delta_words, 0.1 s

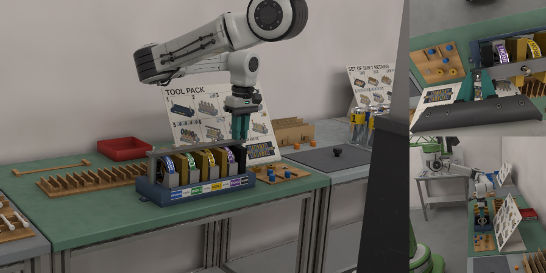R 128 434 1659, -1 100 0, -81 0 -58, 19. Base. Camera 584, 1 26 97, 100 -5 0

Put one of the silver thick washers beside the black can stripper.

R right 0 tipaway 0 open 10 B500500500
